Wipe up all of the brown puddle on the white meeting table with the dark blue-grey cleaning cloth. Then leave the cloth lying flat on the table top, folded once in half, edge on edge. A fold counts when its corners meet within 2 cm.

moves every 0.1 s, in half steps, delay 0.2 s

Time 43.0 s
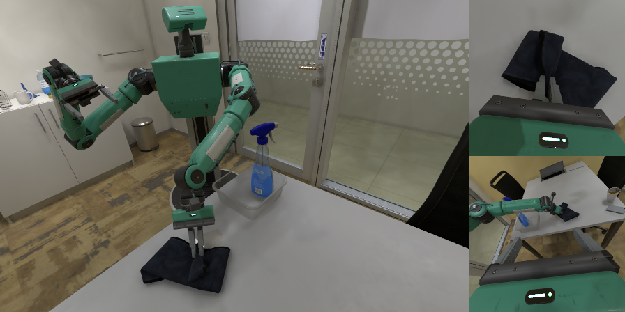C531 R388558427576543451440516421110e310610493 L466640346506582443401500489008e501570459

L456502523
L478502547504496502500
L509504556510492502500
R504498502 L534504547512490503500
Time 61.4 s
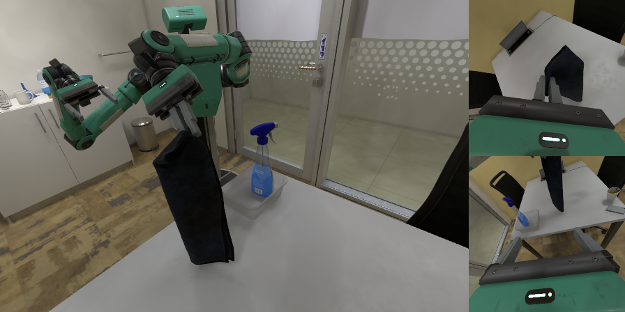C531 R388558427576543451440516421110e310610493 L477547346542561432415552494008e496524466

L465490500498504495500
L464488502498502495500
L466488503498502495500
L480492502498502495500
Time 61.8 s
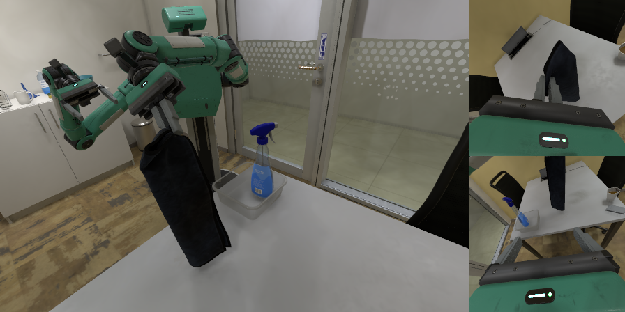C531 R388558427576543451440516421110e310610493 L469546345543558431417556496008e487527466

hold
hold
hold
hold
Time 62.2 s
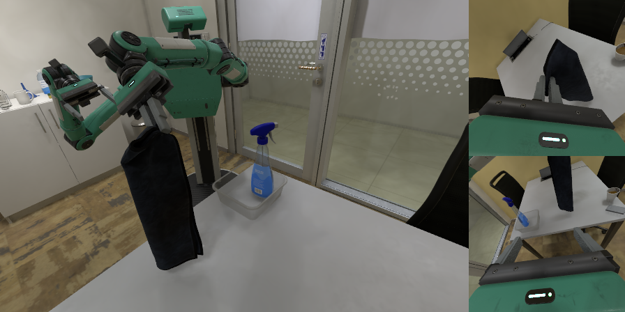C531 R388558427576543451440516421110e310610493 L466545345544557430418558496008e483528466

L501498507
hold
hold
hold
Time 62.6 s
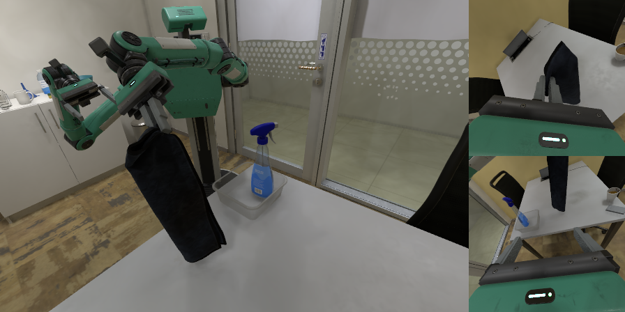C531 R388558427576543451440516421110e310610493 L466545345544557430418558496008e483528466

hold
hold
hold
hold
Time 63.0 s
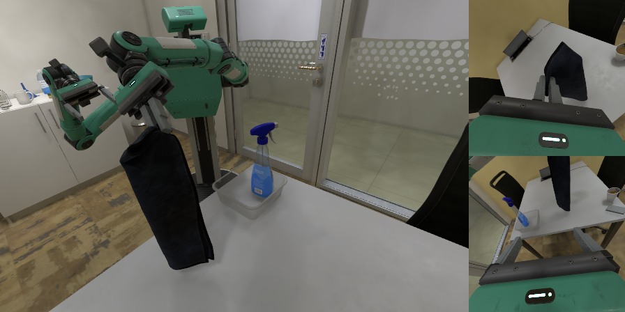C531 R388558427576543451440516421110e310610493 L466545345544557430418558496008e483528466

hold
hold
hold
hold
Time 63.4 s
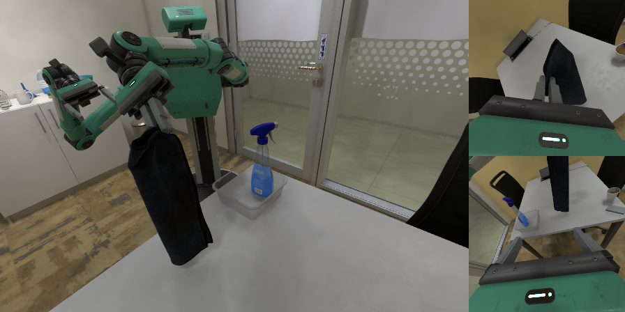C531 R388558427576543451440516421110e310610493 L466545345544557430418558496008e483528466

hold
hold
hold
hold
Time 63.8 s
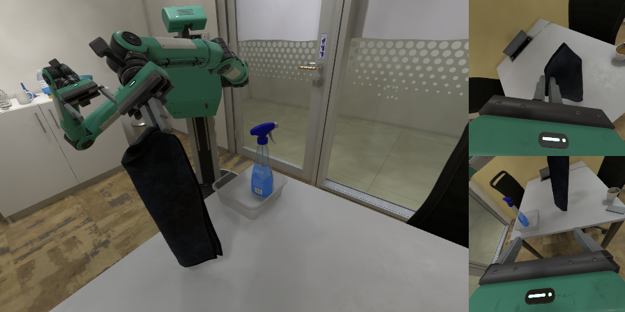C531 R388558427576543451440516421110e310610493 L466545345544557430418558496008e483528466

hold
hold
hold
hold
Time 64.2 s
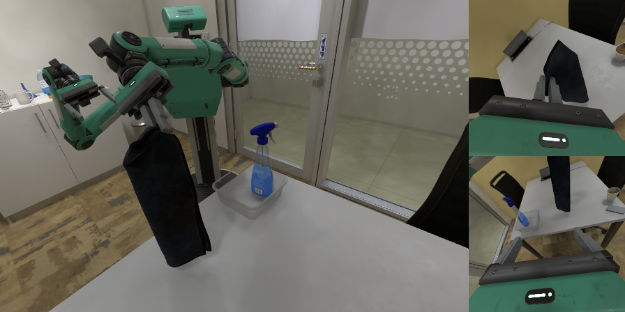C531 R388558427576543451440516421110e310610493 L466545345544557430418558496008e483528466

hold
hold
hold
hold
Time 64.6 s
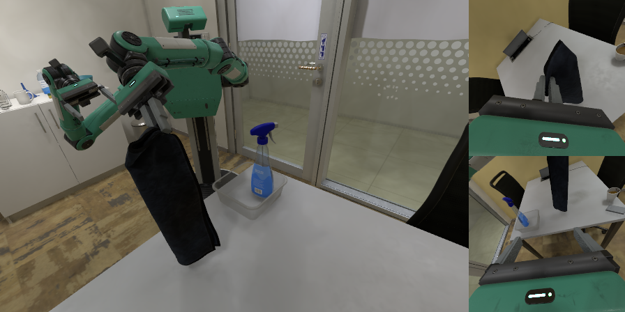C531 R388558427576543451440516421110e310610493 L466545345544557430418558496008e483528466

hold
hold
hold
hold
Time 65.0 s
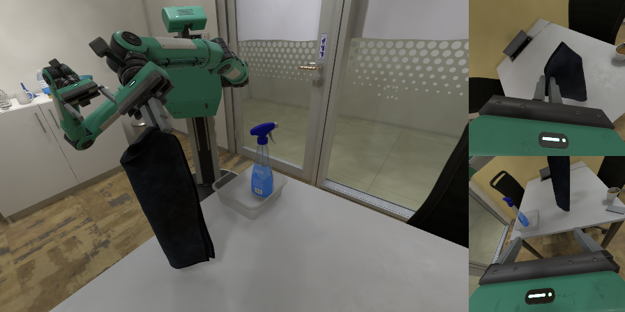C531 R388558427576543451440516421110e310610493 L466545345544557430418558496008e483528466

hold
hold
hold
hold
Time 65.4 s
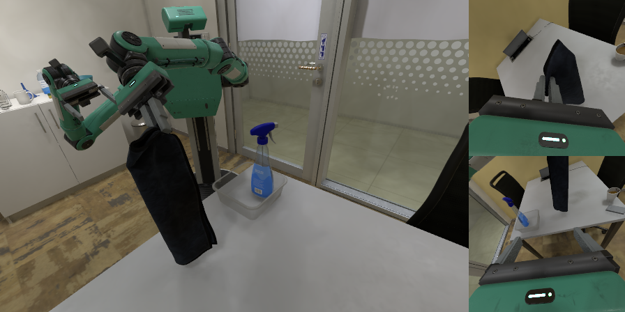C531 R388558427576543451440516421110e310610493 L466545345544557430418558496008e483528466

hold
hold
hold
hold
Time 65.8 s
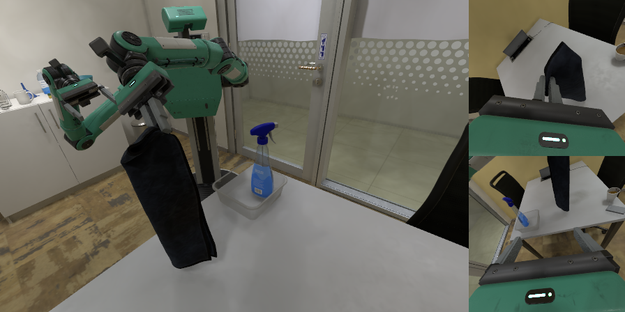C531 R388558427576543451440516421110e310610493 L466545345544557430418558496008e483528466

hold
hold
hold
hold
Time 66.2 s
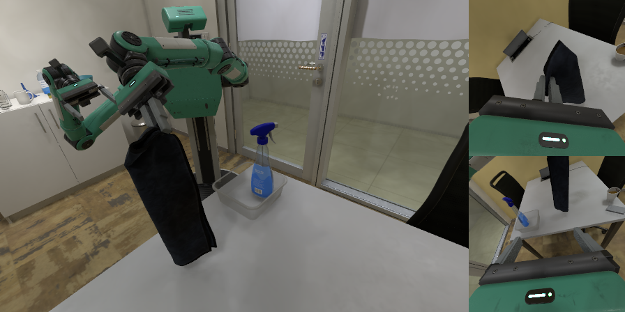C531 R388558427576543451440516421110e310610493 L466545345544557430418558496008e483528466

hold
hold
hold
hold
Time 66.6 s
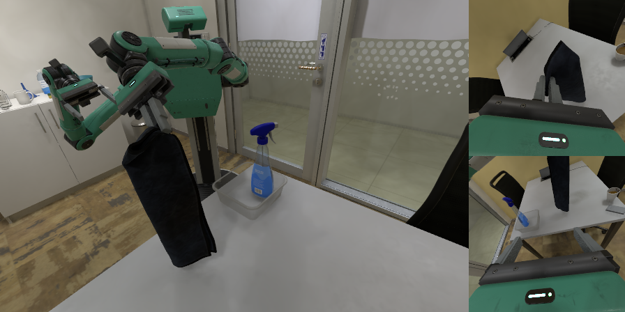C531 R388558427576543451440516421110e310610493 L466545345544557430418558496008e483528466

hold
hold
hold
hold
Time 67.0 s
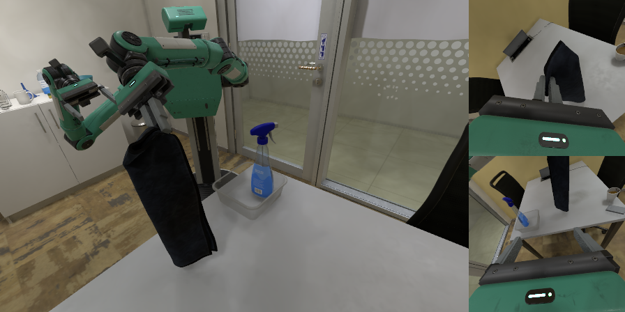C531 R388558427576543451440516421110e310610493 L466545345544557430418558496008e483528466

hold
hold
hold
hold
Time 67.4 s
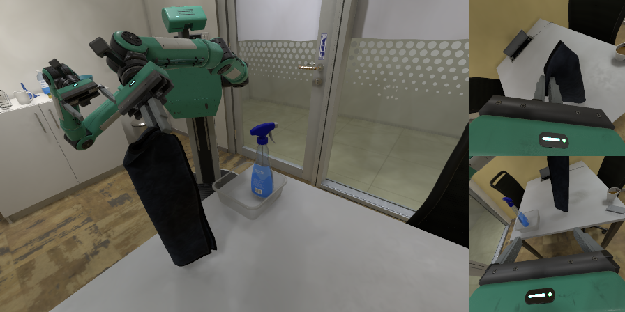C531 R388558427576543451440516421110e310610493 L466545345544557430418558496008e483528466

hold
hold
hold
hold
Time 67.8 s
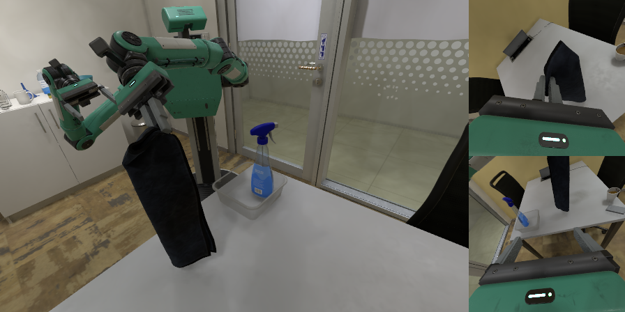C531 R388558427576543451440516421110e310610493 L466545345544557430418558496008e483528466

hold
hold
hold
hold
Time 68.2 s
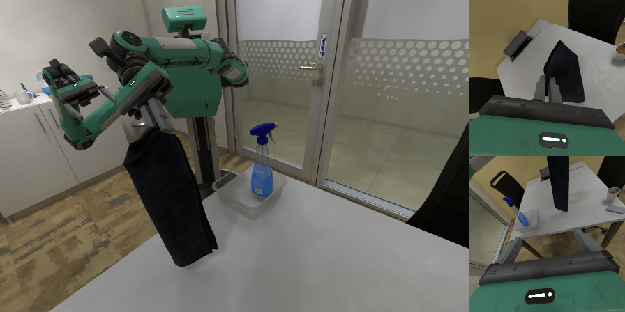C531 R388558427576543451440516421110e310610493 L466545345544557430418558496008e483528466

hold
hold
L506498507498496514500
L508498508496490531500
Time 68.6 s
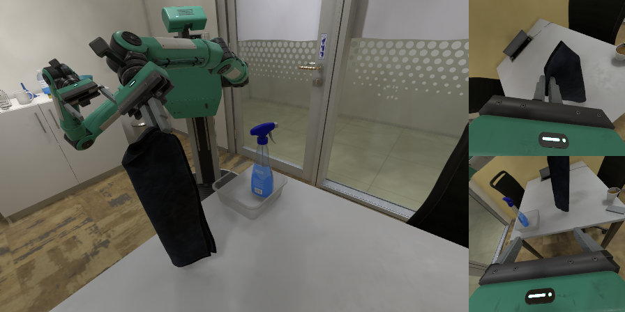C531 R388558427576543451440516421110e310610493 L466545345544557430418558496008e483528466

L508498508495488537500
L507498509496488535500
L505498509496488535500
L506500507494490534500
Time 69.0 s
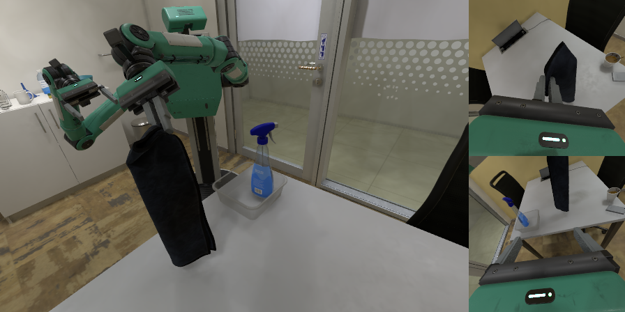C531 R388558427576543451440516421110e310610493 L467545346534564432408536488008e488526466

L510504507495490533500
L521512507497490527500
L540534504503490514500
L558554501506492502500e533516494
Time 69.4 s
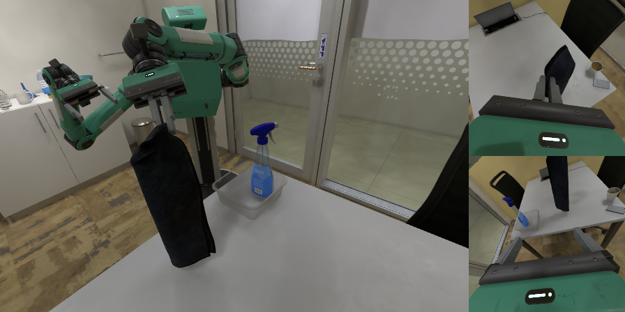C531 R388558427576543451440516421110e310610493 L469546346524569432403513479008e497525466

L571558502506496496500
L578550505507498494500
L583542509506498496500
L585538510505498498500
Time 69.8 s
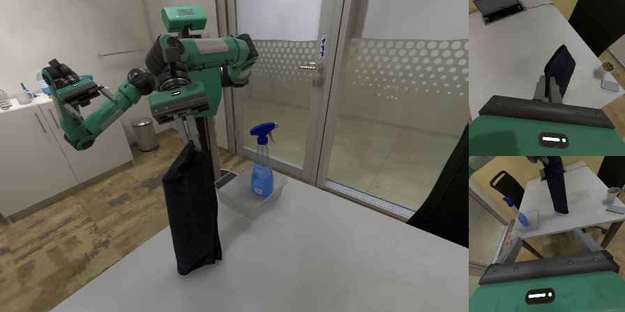C531 R388558427576543451440516421110e310610493 L483558346528572436404515476008e508526465

L584540512504498500500
L581542513504500500500
L577544513504500502500
L574546514504498506500
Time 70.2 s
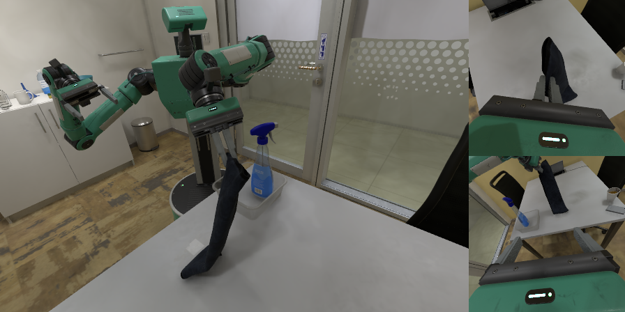C531 R388558427576543451440516421110e310610493 L501567348529574439405517476008e523528467

L572552515503498508500
L571556517504500510500
L568558518504500510500
L565558517502498512500
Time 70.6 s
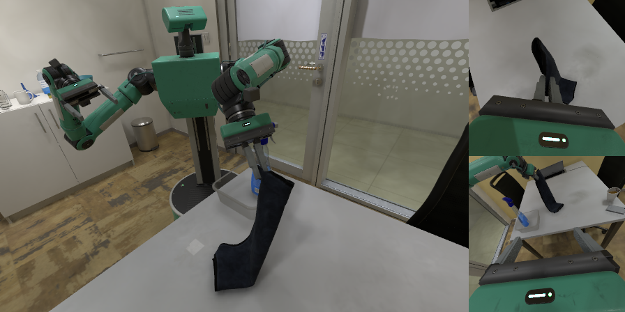C531 R388558427576543451440516421110e309610493 L516579351525577441404513475008e537533470

L562562518503498514500
L559562519502500516500
L557564520501500518500
L557564520501500518500
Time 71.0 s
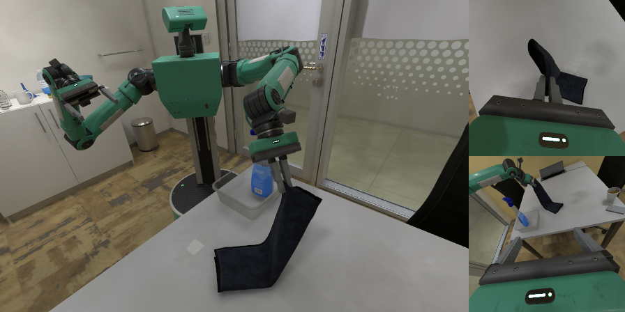C531 R388558427576543451440516421110e310610493 L530593354518580443403504475008e549540474

L553562518500500515500e537536516
L547558518501500513500
L543552516500500511500
L541548515499500508500
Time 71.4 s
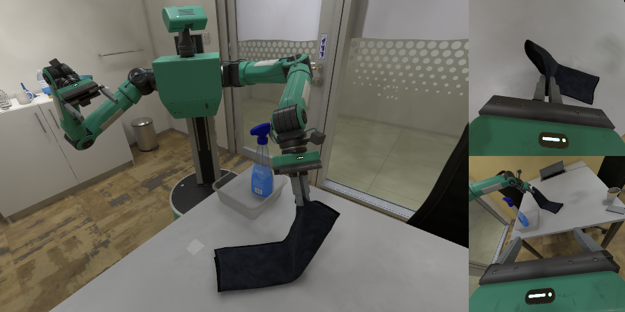C531 R389558427576543451440516421110e310610493 L541607357509582443404492475008e559548478

L538546514499500508500
L536546513499502508500
L538544514500500506500
L538544514500500506500
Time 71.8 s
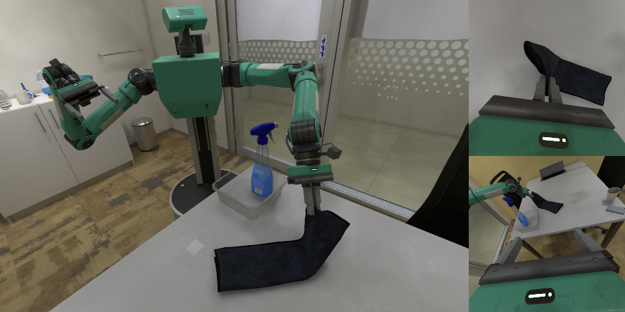C531 R388558427576543451440516421110e310610493 L550618360503582443404486475008e564555482

L538544514500500506500
L540546513
L540544513499500502500
L542544513
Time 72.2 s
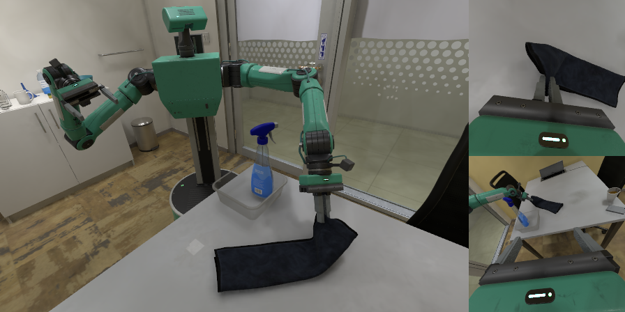C531 R389558427576543451440516421110e310610493 L558628362500582443405483475008e568561484

L541542511
L539540510
L525522508
hold
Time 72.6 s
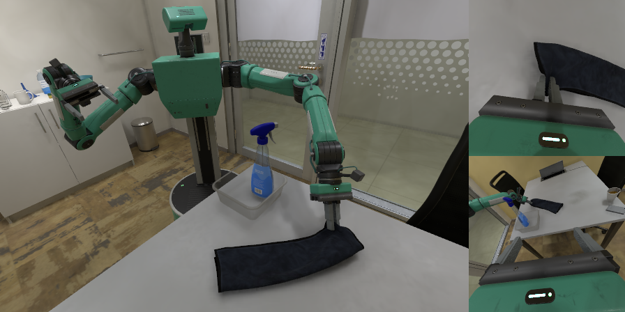C531 R389558427576543451440516421110e310610493 L567638364500582442405482475008e569567486

hold
L499498502
hold
hold
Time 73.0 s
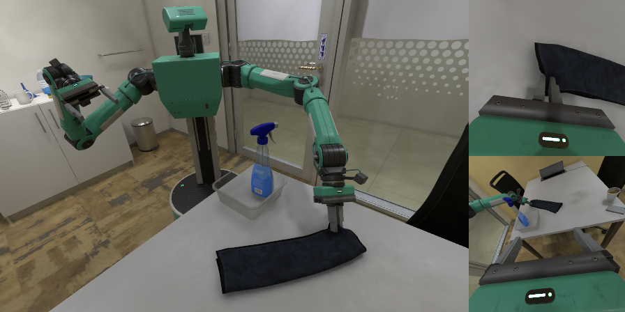C531 R388558427576543451440516421110e310610493 L568639365500582442405482475008e570568486

hold
L498496504500500500514
hold
hold
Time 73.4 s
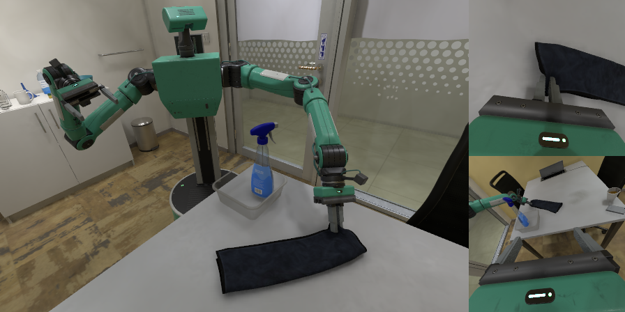C531 R389558427576543451440516421110e310610493 L568639365500582442405482475008e570568486

hold
L499498502500500500523
hold
hold
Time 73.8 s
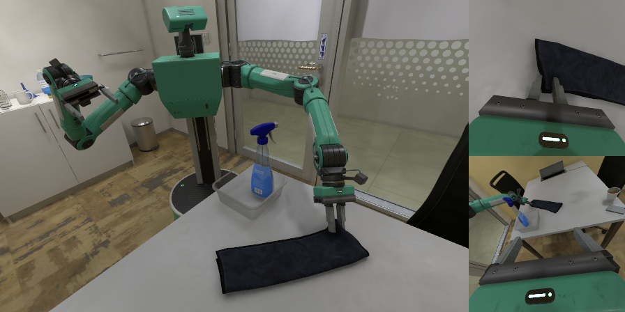C531 R389558427576543451440516421110e310610493 L568639365500582442405482475042e570568486

hold
L501490503
L502458501499500497500
L502422501500500496500
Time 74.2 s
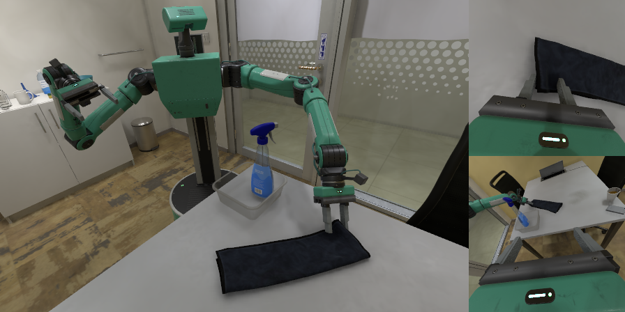C531 R389558427576543451440516421110e310610493 L568638365500582443405482475045e570568486

L496404500500500494500
L484402496501500492500e491448492
L465398490502500490500e478440484
L449396487503500488500
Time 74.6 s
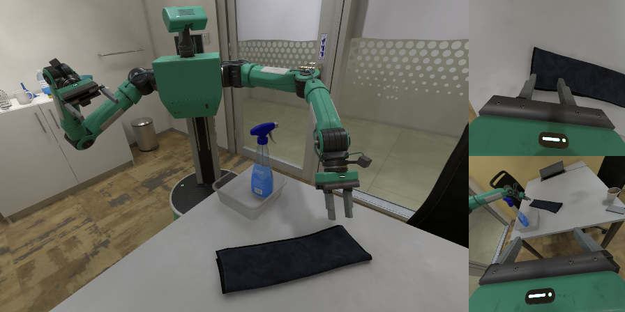C531 R389558427576543451440516421110e310610493 L568620364503582443404487475045e571558487

L441398486503500488500
L436400486500498489500
L426412486500498489500
L410428486500498489500
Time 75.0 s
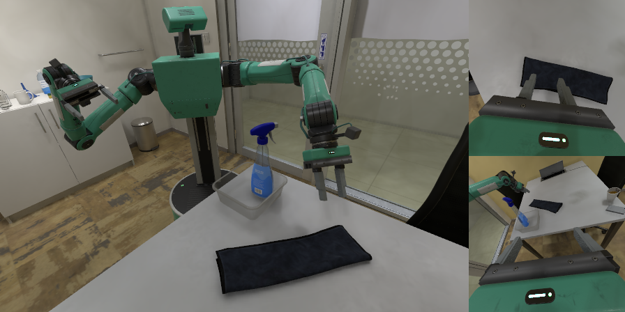C531 R389558427576543451440516421110e310610493 L555598360511582444403495475045e564545483

L398454485497498492500
L389474486493496495500
L385492488494494498500e435484464
L383502490494494500500e431486464
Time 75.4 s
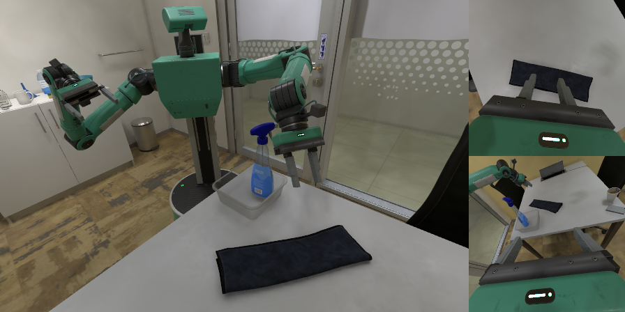C531 R388558427576543451440516421110e310610493 L534588357517580443404500473045e554538477

L385512490494496500500
L388524492494496500500
L402542495494496498500
L416556499496498498497
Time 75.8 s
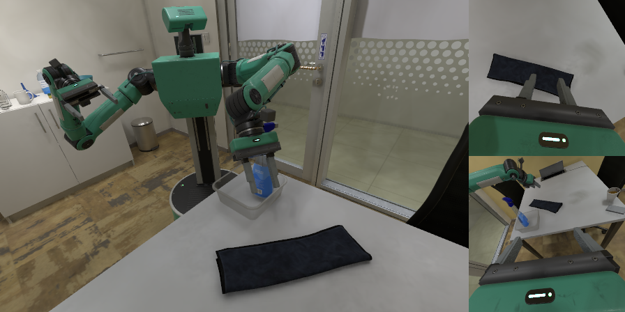C531 R388558427576543451440516421110e310610493 L509590354520578440405500469045e539536470

L428568502
L438574504
L446580505
L448582506
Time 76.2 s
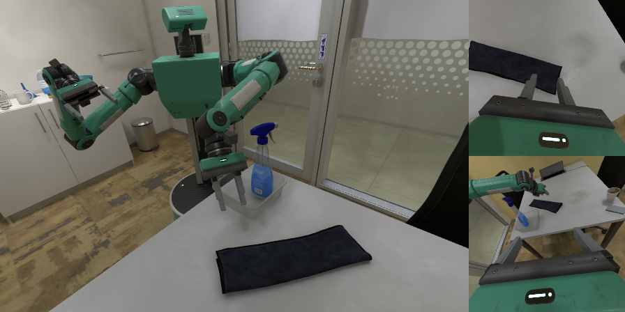C531 R388558427576543451440516421110e310610493 L492605353521576439405500468042e528543464

L448582506
L450576505499500502497
L470546505e467530490
L492514503e486508498
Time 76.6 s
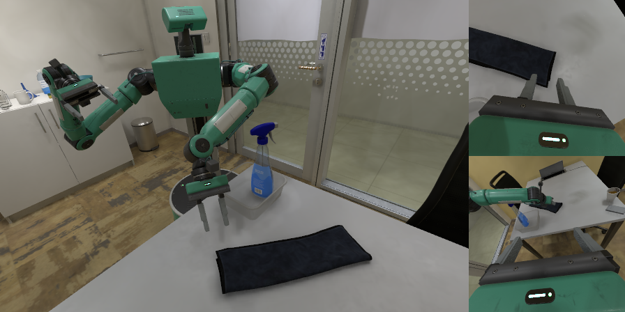C531 R388558427576543451440516421110e309610493 L480623354521577439405500468040e519553461

L503496503
hold
hold
hold
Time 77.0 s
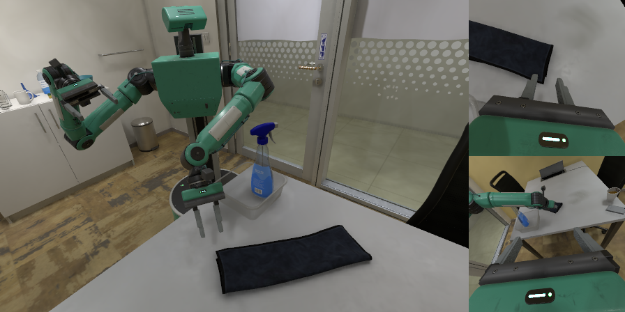C531 R388558427576543451440516421110e309609493 L479625354521576439405500468039e518553461

hold
hold
L503498503
hold
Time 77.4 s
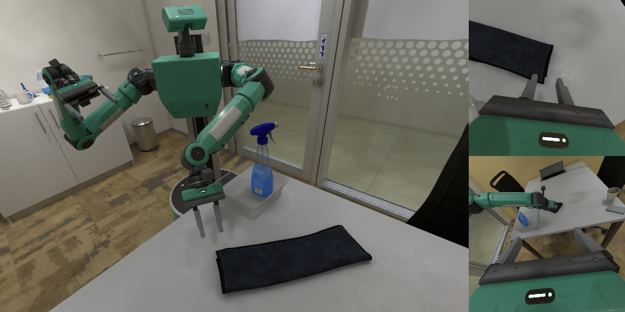C531 R388558427576543451440516421110e309610493 L479625354521576439405500468039e518553460

hold
hold
L507532488500502500500
L512564477
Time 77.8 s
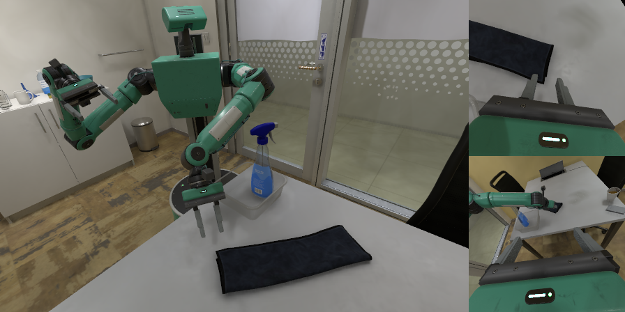C531 R388558427576543451440516421110e310610493 L479625354521576439405500468039e518553461

L510570482
L505550493500500500500
L502538501
L501534503
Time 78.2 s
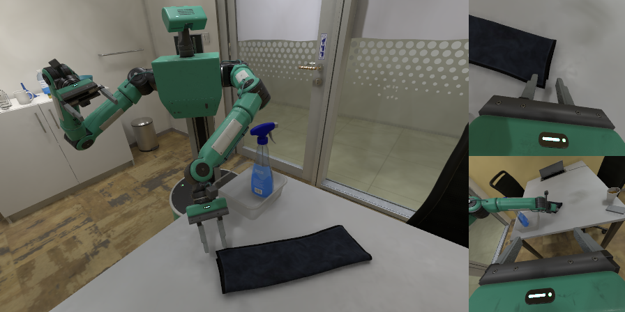C531 R388558427576543451440516421110e310609493 L481638350520577439405500468039e514563459

L501522503
hold
hold
hold
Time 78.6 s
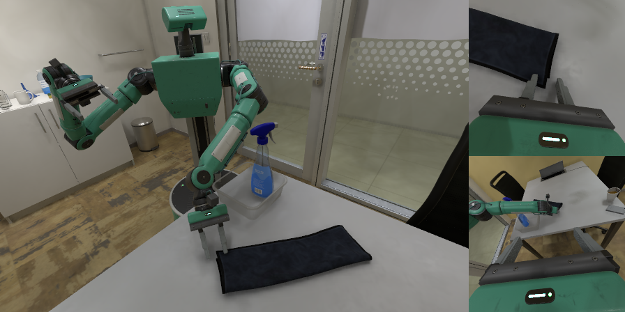C531 R388558427576543451440516421110e309609493 L481642350521576439405500468039e512566459

L502506505
L502504505
hold
L505502504502500501493
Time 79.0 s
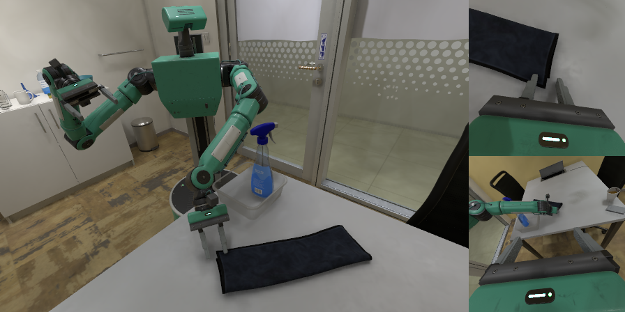C531 R388558427576543451440516421110e310610493 L481642350521576439405501469039e513566459

L507502505
L507502505501500503491
L507500505
L504500506500500500491
